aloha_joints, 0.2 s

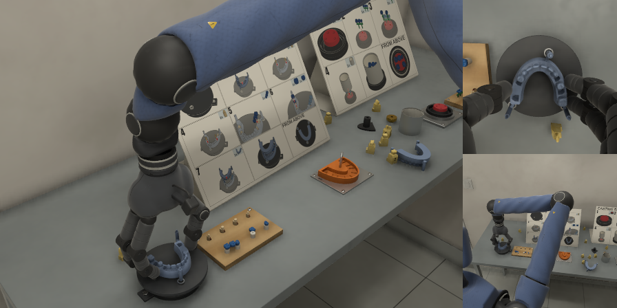R joints 123 6 -102 111 -70 28 95, 573 169 59, -1 1 -100, -20 98 1, 67, tips 0 -47 176, 15 40 178, -15 46 178. Torso joints 461. Base. Camera -38 364 658, 75 -39 -54, -47 -88 -1
[2.150, 0.104, -1.777, 1.933, -1.216, 0.496, 1.655, 0.44, 0.000, -0.047, 0.176, 0.015, 0.040, 0.178, -0.015, 0.046, 0.178, 0.461, 0.000, 0.000, 0.000]

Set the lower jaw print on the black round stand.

[2.145, 0.103, -1.779, 1.935, -1.213, 0.489, 1.657, 0.34, 0.000, -0.038, 0.175, 0.015, 0.034, 0.177, -0.015, 0.039, 0.177, 0.462, 0.000, 0.000, 0.000]
